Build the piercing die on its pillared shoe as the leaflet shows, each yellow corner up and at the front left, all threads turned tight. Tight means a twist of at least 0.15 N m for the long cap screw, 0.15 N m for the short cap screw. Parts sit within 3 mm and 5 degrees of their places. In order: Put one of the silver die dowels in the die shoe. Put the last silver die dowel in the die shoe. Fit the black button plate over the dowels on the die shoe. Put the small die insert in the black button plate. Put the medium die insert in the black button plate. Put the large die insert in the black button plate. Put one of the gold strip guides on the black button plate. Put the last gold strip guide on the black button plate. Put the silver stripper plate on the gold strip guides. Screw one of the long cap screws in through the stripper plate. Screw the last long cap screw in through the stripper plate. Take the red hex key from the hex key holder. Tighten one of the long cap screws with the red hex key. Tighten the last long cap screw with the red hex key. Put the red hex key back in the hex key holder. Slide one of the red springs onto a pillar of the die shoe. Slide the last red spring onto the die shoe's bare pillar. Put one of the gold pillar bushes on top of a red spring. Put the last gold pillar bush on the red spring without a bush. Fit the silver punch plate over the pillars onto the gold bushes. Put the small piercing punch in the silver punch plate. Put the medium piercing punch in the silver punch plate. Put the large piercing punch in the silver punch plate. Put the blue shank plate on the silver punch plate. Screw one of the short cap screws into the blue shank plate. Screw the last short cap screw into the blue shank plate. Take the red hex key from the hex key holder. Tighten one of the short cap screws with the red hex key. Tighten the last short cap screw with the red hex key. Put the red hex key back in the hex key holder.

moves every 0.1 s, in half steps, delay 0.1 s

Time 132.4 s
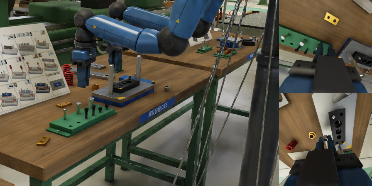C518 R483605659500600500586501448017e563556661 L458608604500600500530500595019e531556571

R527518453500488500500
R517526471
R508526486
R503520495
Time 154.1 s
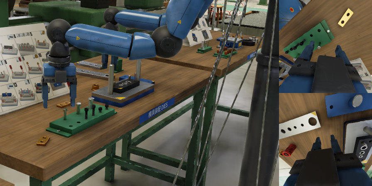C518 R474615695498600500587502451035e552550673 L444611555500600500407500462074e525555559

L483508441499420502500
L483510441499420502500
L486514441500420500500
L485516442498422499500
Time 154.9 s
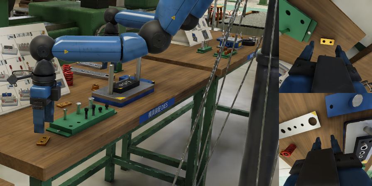C518 R474615695498600501587502451035e552551673 L438620532500600500492500400074e515550551

L499524495
L501512498
hold
hold
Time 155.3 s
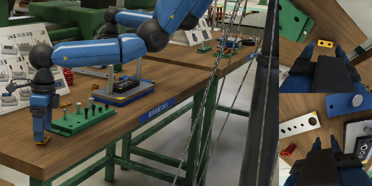C518 R474615695498600501587502451035e552551673 L438625531500600500495500400074e514550550

L500500500
hold
L500502500
L502510501
L504518500
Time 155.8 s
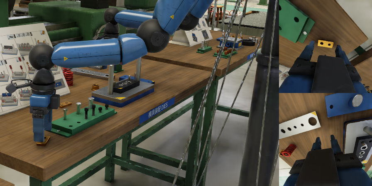C518 R474615695498600501587502451035e552551673 L438625531500600500495500400074e514550550

L503522499
L501520498
L500512500
hold
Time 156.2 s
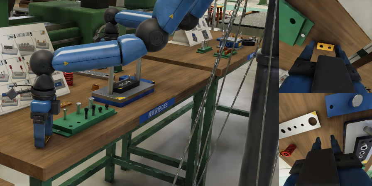C518 R474615695498600501587502451035e552551673 L438630531500600500495500400074e513549550

hold
L503500499500500500460
L503500499500500500460
L500498500500500500460
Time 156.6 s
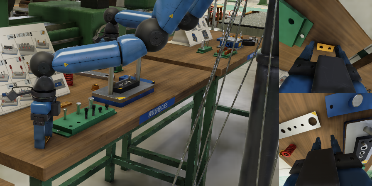C518 R474615695498600501587502451035e552551673 L439630531500600500495500400072e513549550

L500498500500500500460
L500500500500500500490
L500500500500500500490
L500500500500500500490
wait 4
L500488500
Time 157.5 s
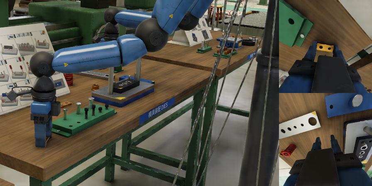C518 R474615695498600501587502451035e552551673 L438630531500600500495500400056e513549550

L502472501
L502452508500506500500
L506440517500518500500
L515444534500540500500
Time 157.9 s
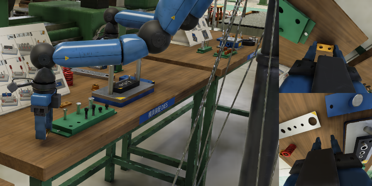C518 R474615695498600501587502451035e552551673 L439624532500600500493500400056e515550550

L520456549499562502500
L526466559499578502500
L529470566500584500500
L529472568502586501500
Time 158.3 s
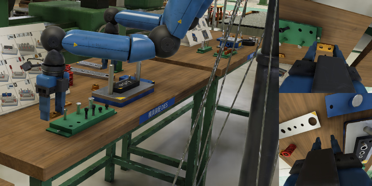C518 R474615695498600501587502451035e552551673 L443613544498600499445498417056e523554555

L528474570502586501500
L527476569499586502500
L528476567499586502500
L529476568499586502500
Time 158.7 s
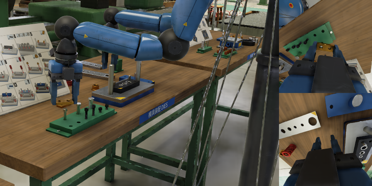C518 R474615695498600501587502451035e552551673 L450608559497600500405497468056e530557559

L529476568501586503500
L529476568499586502500
L528476567499584502500
L529478568499584502500
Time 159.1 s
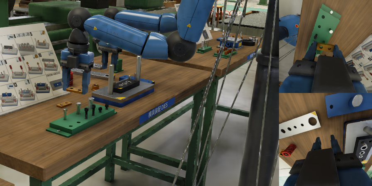C518 R474615695498600501587502451035e552551673 L456602574496600501406495533056e536558562

L529476568499586502500
L529476568499586502500
L529476568501584503500
L528476567500584504500
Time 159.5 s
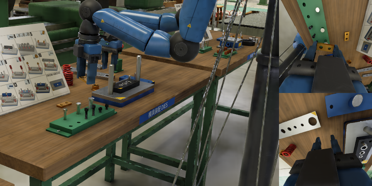C518 R474615695498600501587502451035e552551673 L462597590495600503446495584056e539559565

L528476567498586503500
L529478568498586503500
L528478570500584504500
L529478568500584504500
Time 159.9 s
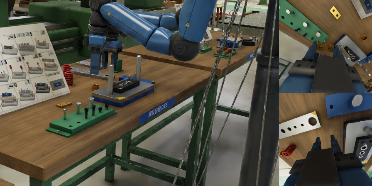C518 R474615695498600501587502451035e552551673 L469592605495600505509495600056e540559568

L529480568498586503500
L529482568498586503500
L529484568500584504500
L530490567500584504500
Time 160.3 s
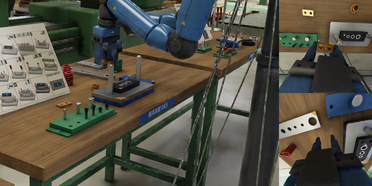C518 R474615695498600501587502451035e552551673 L475588620495600507568498573056e539558572

L529496566497586505500
L529506561495586504500
L528516556496586502500
L525532545496584502500
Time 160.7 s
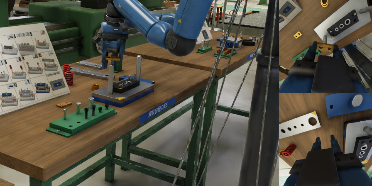C518 R474615695498600501587502451035e552551673 L481589634497600506599502516056e537557577

L523548532495582501500
L518562517493570500500
L511570509491554499500
L508564502494532499500
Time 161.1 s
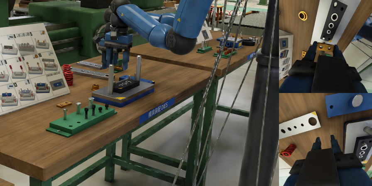C518 R474615695498600501587502451035e552551673 L486601641499600502592502460056e538556580

L503548499497514498500
L501528498
L501512498
L501504498
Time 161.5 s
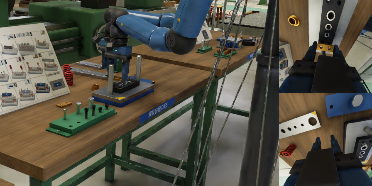C518 R474615695498600501587502451035e552551673 L486610641500600500587499451056e538556581

L500502500
hold
hold
hold
L502508501
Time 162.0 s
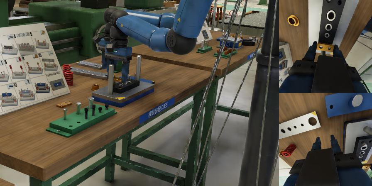C518 R474615695498600501587502451035e552551673 L486611641500600500587500451056e538556580

L502516501
L502520501
L500520500
L500518500
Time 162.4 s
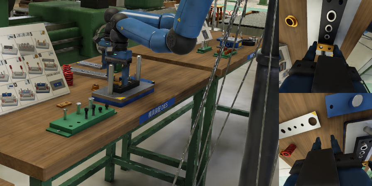C518 R474615695498600501587502451035e552551673 L486614641500600500587499451056e538556581

L500516500
L500510500
hold
hold
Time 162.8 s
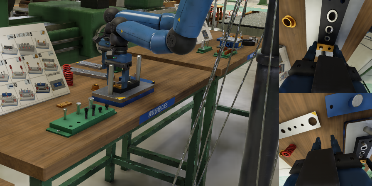C518 R474615695498600501587502451035e552551673 L486617641500600500587500451056e538556581

L500502500500500500510
L500502500500500500509
hold
hold
hold
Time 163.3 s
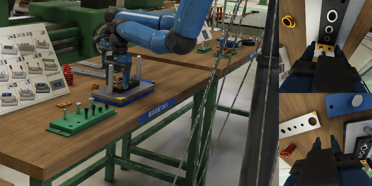C518 R474615695498600501587502451035e552551673 L486618641500600500587500451066e538556580

hold
hold
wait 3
R498500492500490500500 L502488501
R496502484500476500539 L503472499
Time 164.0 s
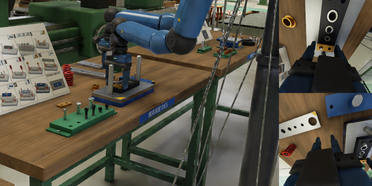C518 R474615695498600501588502452035e552551673 L486617641500600500587500451065e538556581

R493502473501460498500 L508458498500498500500
R489502463499448497500 L517450494502492501500
R488502461499444497500 L537460485502478501500
R489504463500446500500 L552474475502462501500
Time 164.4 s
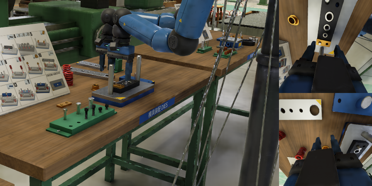C518 R472616688500600500598500483040e551550671 L489608640499600501589501455065e540557579

R490502469500456500500 L561484464502444501500
R494500478500468500500 L562490453502430501500
R496500486500480500500 L555496446503422499500
R500500493498490499500 L546498441504420498500
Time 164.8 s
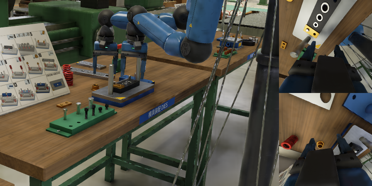C518 R471616682500600500599500513074e549549669 L502605631497600502600503499065e549560569

L540498440504420498500
R500500500500500500500 L536498442504422498500
L532498445502428497500
L527498451501436498500
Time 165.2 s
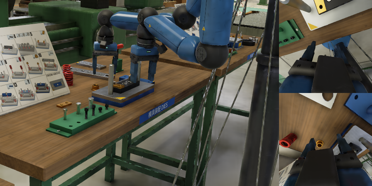C518 R470616682500600500599500516074e549549669 L511604618497600504583500556065e559560556

L522500462501450498500
R500500500 L515500474503464499500
L509500484501478498500
L505500491500490500500
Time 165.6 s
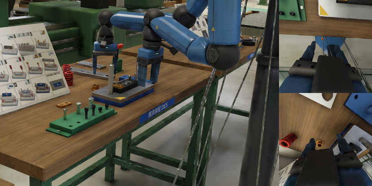C518 R470616681500600500599500516074e549549669 L515604611497600504558498581065e566559548

L502500497500496500500
hold
hold
R500494500 L500494500
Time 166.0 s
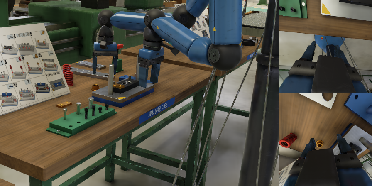C518 R470616682500600500599500516074e549549669 L515604610497600504556498583065e567559546

R500482500e500482500 L500482500e499482502
R500468500e500466500 L500468500e500466500
R500464500e500460500 L500464500e500462500
R503474499e500472500 L500474500e500472500
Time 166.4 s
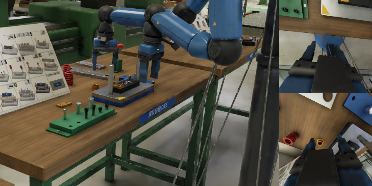C518 R470611682500600500599500516074e549546669 L515599610497600504556498583065e567555547

R501488498e500486500 L500488500e500486500
R500498500
hold
L500498500
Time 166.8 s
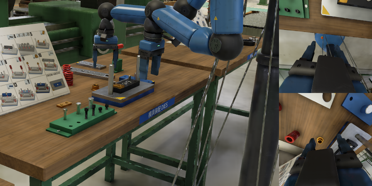C518 R470609681500600500599500516074e549542669 L515597610497600504556498583065e567551547

hold
hold
B501498506
B502494517
B504490529
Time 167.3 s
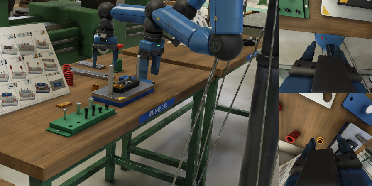C518 R470609681500600500599500516074e548542669 L515597610497600504556498583065e567551547

B505487540
B507484550
B508481559
B509478566
